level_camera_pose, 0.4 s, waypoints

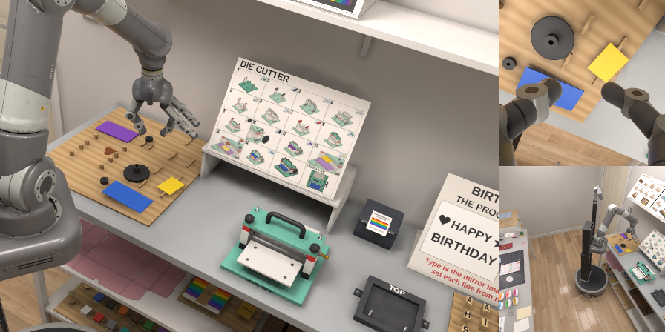R -170 809 1187, 4 100 0, 100 -4 3, 38, tips 0 -32 176, 30 125 157, 0 30 178, -30 122 159. Camera 1011, 9 60 79, 99 -15 0
R457702547504600500600496503038t500500500i500500500m500500500r500500500

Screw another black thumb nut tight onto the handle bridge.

R438706566503600500600497505039r500503497
